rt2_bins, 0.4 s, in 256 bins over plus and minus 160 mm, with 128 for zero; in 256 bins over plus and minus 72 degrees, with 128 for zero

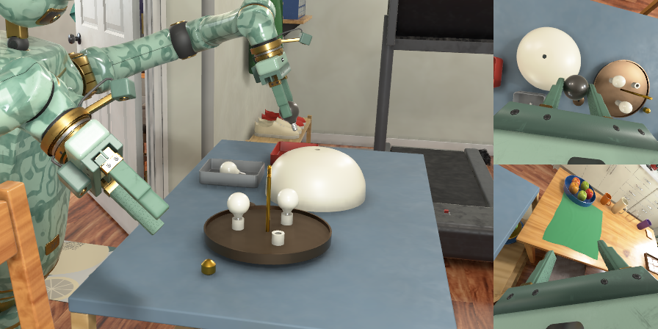R 510 -425 242, 78 -13 -62, 31 -77 56, 80. L 587 292 225, 37 -1 -93, -6 -100 -1, 44. Base. Camera 739 -1119 526, -16 94 -29, 98 17 2

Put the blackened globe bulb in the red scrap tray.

0 128 128 128 128 128 128 69 123 202 115 127 116 130 161 128 128 128
